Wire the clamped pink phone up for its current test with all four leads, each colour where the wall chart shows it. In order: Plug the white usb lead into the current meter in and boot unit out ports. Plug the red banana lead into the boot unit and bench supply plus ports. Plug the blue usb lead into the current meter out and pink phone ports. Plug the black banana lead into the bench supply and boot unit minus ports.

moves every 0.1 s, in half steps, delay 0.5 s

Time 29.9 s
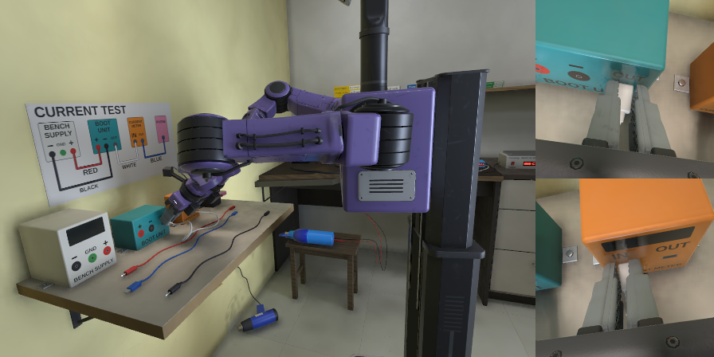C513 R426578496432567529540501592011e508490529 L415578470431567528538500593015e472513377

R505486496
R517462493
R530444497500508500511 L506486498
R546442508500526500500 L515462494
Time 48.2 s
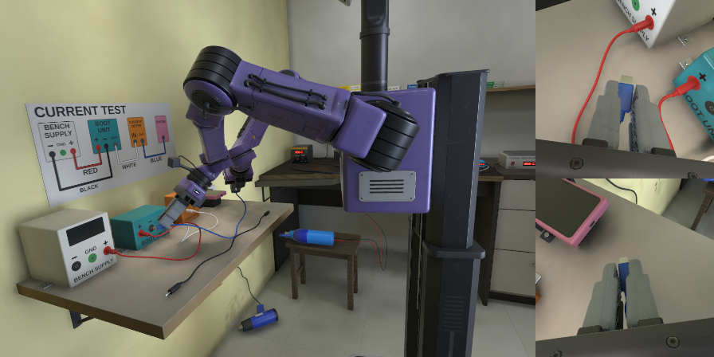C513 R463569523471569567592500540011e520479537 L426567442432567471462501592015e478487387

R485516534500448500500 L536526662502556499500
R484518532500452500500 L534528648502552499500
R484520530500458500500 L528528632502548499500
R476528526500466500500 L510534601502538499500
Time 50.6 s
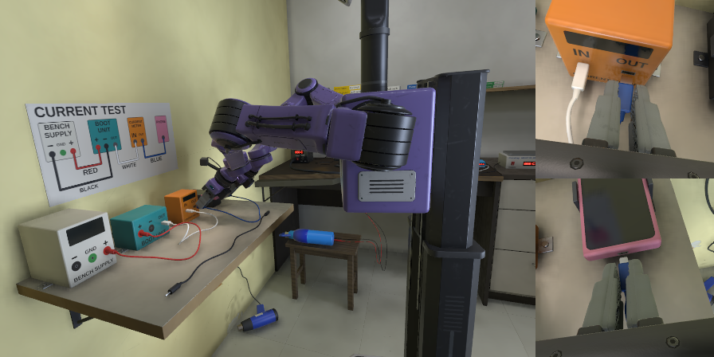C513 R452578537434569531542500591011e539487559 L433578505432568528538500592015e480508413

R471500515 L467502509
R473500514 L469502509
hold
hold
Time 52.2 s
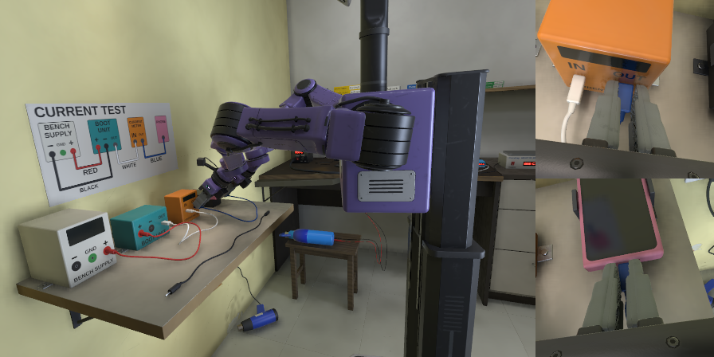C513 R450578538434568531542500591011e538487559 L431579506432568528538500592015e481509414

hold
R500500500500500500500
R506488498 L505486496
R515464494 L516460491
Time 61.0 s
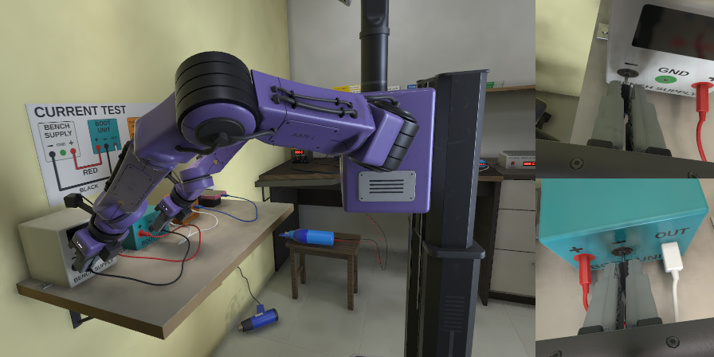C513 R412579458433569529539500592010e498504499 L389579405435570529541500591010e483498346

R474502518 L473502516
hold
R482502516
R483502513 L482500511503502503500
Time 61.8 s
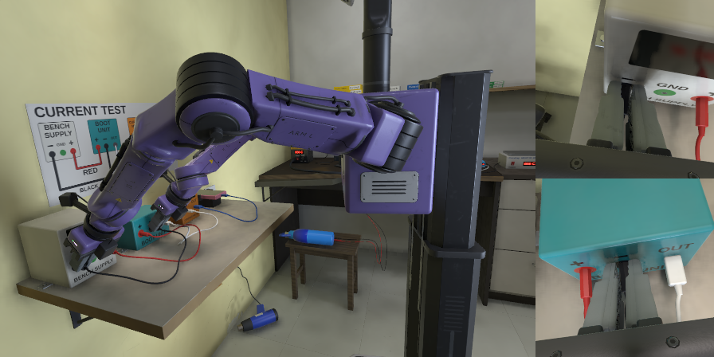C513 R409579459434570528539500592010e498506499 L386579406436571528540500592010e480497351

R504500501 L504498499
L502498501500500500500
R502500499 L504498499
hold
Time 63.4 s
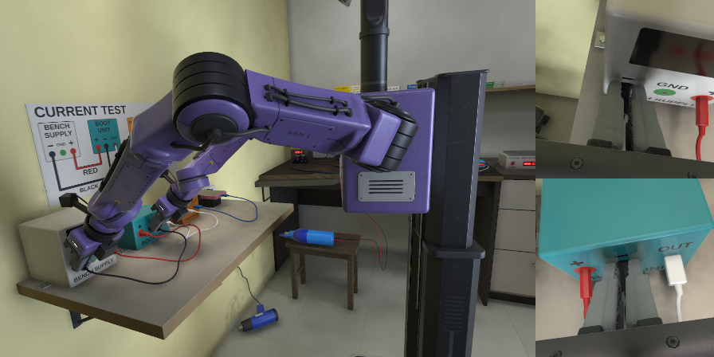C513 R410579459433569529539500592021e498504498 L386579406435570529541500591021e481497349

R525450493500500500529 L525450486500500500529
R542426494 L534426473
R558414498 L542416459
R570412505 L543412446
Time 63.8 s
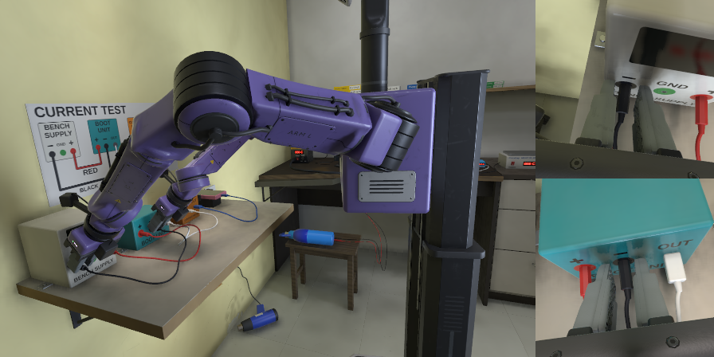C513 R410579459434569529539500592021e498504498 L387579406435570529541500591021e481497348

R574418510 L543418442
R570426511 L540426443
R564436511 L537438448
R553446510 L531448456
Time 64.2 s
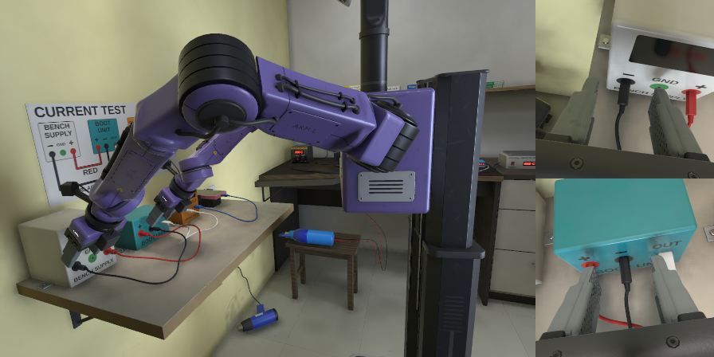C513 R415569458433569528539500592050e500496501 L391569403435570529541500591050e487491342

R542458507 L523462466
R524474505 L513476480
hold
hold
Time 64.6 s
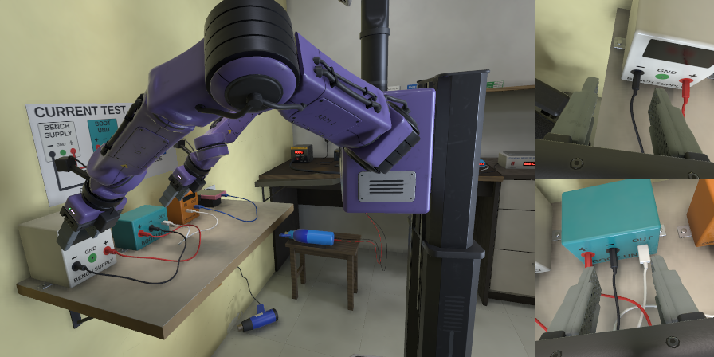C513 R427557459433569528539500592050e505484508 L398556393435570529541500591050e497487332

hold
hold
hold
hold
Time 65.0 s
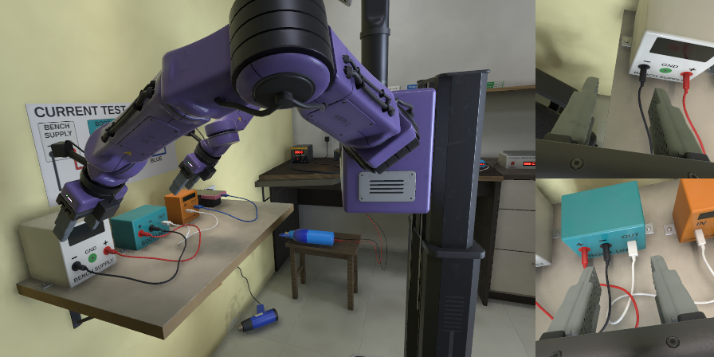C513 R432551460433569528539500592050e508479510 L401551389435570529541500591050e502488327

hold
hold
hold
hold
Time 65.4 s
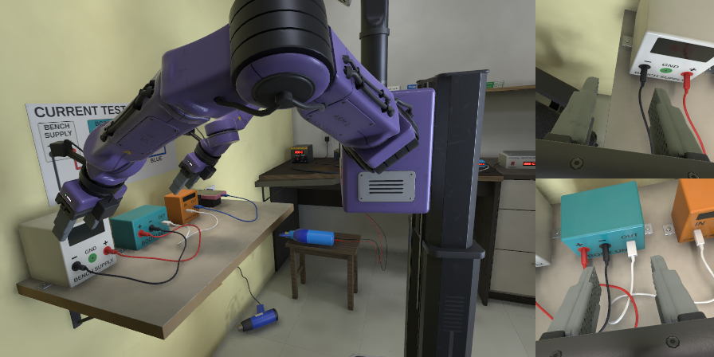C513 R432551460434569529539500592050e508479510 L401551389435570529541500591050e502488327

hold
hold
hold
hold
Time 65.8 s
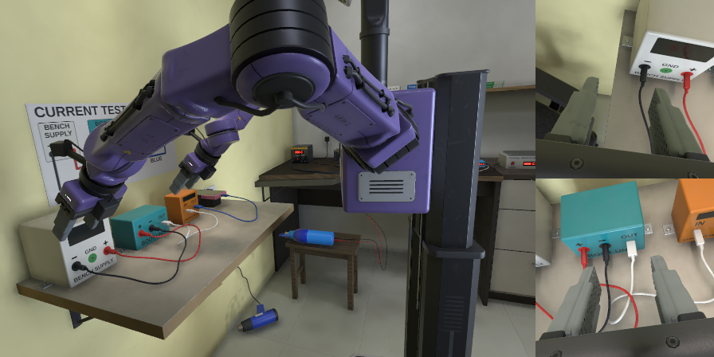C513 R432551460434569529539500592050e508479510 L401551389435570529541500591050e502487327

hold
hold
hold
hold
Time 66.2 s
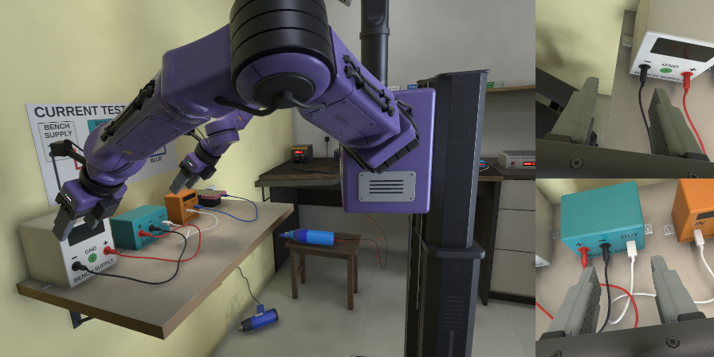C513 R432551460434569529539500592050e508479510 L401551389435570529541500591050e502487327

done
